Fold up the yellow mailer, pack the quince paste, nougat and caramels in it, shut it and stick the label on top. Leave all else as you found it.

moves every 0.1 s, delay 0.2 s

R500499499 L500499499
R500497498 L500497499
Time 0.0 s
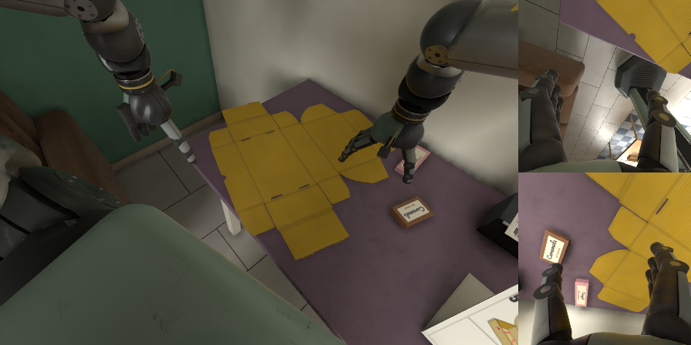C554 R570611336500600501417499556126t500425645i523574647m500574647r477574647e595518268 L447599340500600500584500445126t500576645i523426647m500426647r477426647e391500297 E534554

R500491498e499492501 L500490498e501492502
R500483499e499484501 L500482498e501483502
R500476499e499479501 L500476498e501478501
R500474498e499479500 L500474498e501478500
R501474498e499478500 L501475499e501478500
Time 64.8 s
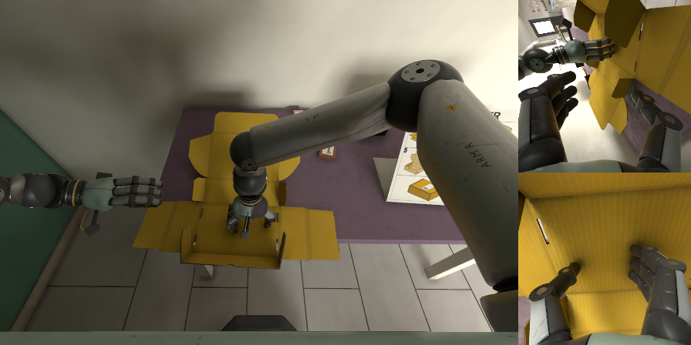C552 R494662326498600500400498506073t500454645i523544647m500545647r477544647e558552322 L427632325589543516455588515083t500551645i523450646m500450646r477450646e355557245 E500552

Rm500499500 L458514476488496499500
L462525477490497499500
L474536483
Rr500498500 L486542489498500500500
Ri500500501m500499500 L495540494
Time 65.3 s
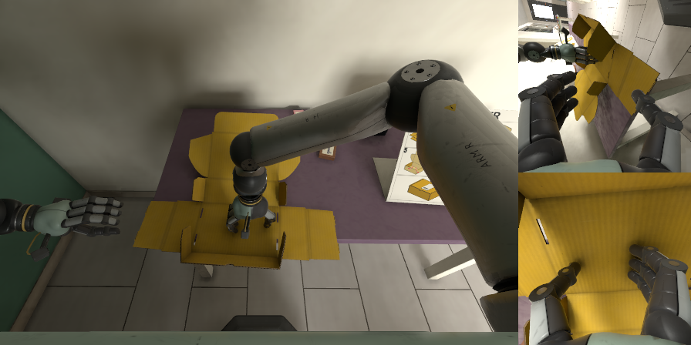C552 R494662326498600501400498506073t500454645i523544646m500545647r477544647e559552322 L405643312589543514457590494083t500551645i523450646m500450646r477450646e355557240 E500552

L502534497
L506527499
Rm500499500 L509518499
L514509501
Rt500503500 L519501502
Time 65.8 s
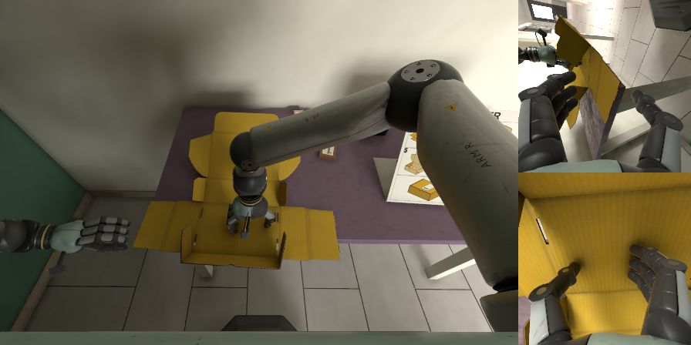C552 R494662326498600500400498506073t500454645i523544647m500544647r477544647e559552322 L405659310589544513457590493083t500551645i523450646m500450646r477450646e356562247 E500552

L523498502e500498504
L523497502
L516491502
Rt500504501m500498500 L507486500500501501500
Ri500499500 L504475502500502503500
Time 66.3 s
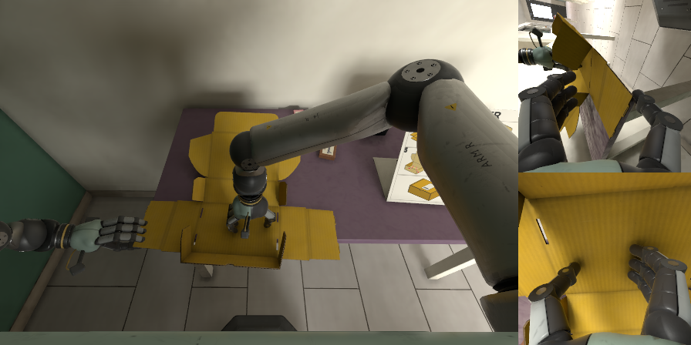C552 R494661326498600500400498506073t500454645i523544647m500545647r477544647e558552322 L416659312589544513457590493083t500551645i523450646m500450646r477450646e356562249 E500552

L506466503500503504500
L510463506500504505500
Rt500504500 L514464510499504505500
L518466511499504505500
L521468511500504505500t500500501
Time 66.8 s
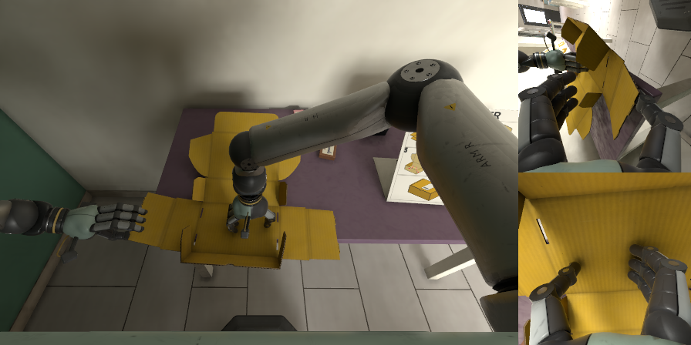C552 R494661326499600500400499506072t500454645i523544647m500544646r477544647e558552322 L420642315586550509450586495084t500552644i523450646m500450646r477450646e355557243 E500552

L524470510500504505500
L527473509499504505500t500499501
L530475507500504505500
L532478505500504505500
L533482503500504504500t500497500
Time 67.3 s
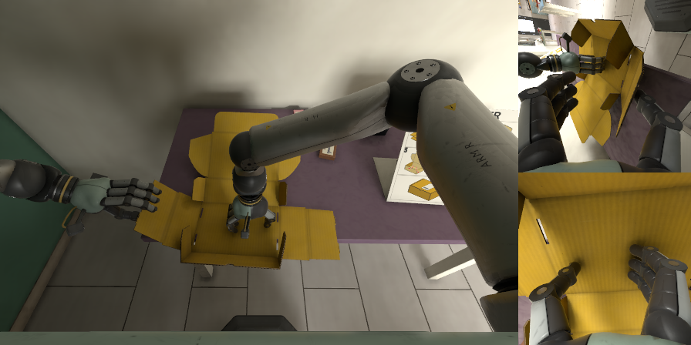C552 R494661326499600500400499506072t500454645i523544647m500544646r477544647e558552322 L433627320581559502441581499085t500553645i523450646m500450646r477450646e356555248 E500552

L534486501500504504500
L534489499500503504500t500497500e504494521
Ri500498500 L533491498500503504500
L528493498501503503500
L519497497500502502500t500499500i500502500m500502500r500502500
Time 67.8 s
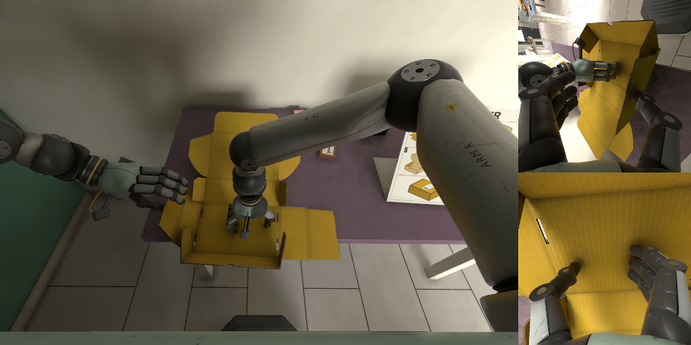C552 R494662326499600500400499506072t500454645i523544647m500544646r477544647e558552322 L449620321576565497435576502084t500552645i523450646m500450646r477450646e357554256 E500552

Rt500504500 L498501499500500500500t500500499i500505500m500506500r500506500
L478504501500498497500t500500499i500507500m500507500r500507500
Rt500504500 L463502502500497495500t500501500i500509500m500509500r500509500
L458497504500496496500i500510500m500510500r500510500
L470490509500497503500i500512500m500512500r500512500
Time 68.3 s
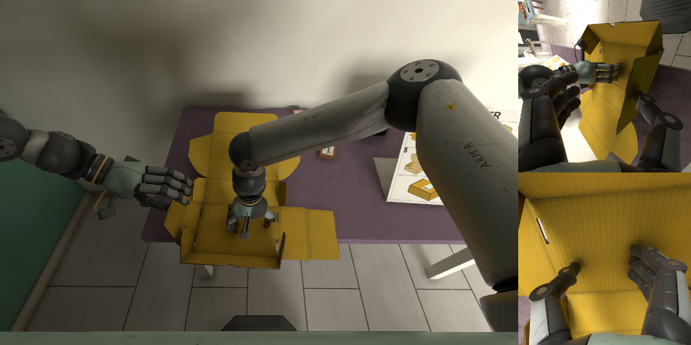C552 R494662326499600500400499506072t500454645i523544646m500544646r477544646e558552322 L446620320577564498436577502078t500552644i523457646m500457646r477457646e357554255 E500552

Rt500505500 L488487513501499511500t500499500i500512500m500512500r500512500
L503493516501500516500i500512500m500512500r500512500
L511502516501500518500i500512500m500512500r500512500
L513506516502501519500t500495500i500499500m500499500r500499500
L513507515502501519500t500486500i500502500m500502500r500501500e516486540
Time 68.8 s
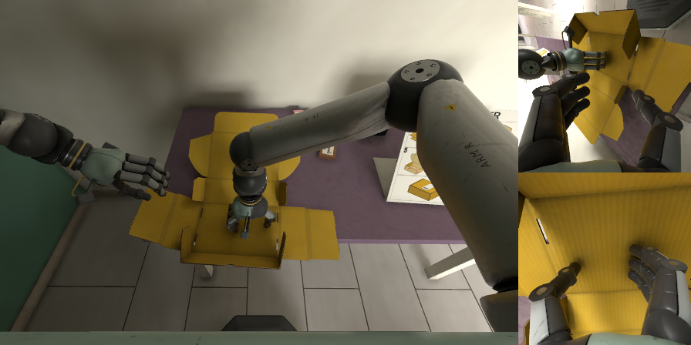C552 R494662326498600500400498506072t500454645i523544646m500544646r477544646e558552322 L439618328563577501423563501061t500552645i523473646m500473646r477473646e359551261 E500552

L513508515501500519500t500496500i500501500m500501500r500501500
Ri500499501m500498501 L513507516501500519500t500495500i500505500m500505500r500505500
L513507516502501519500t500496500i500505500m500505500
L513508515502501519500t500492500i500505500m500505500r500505500
L514508515501501519500t500489500m500503500e541478544
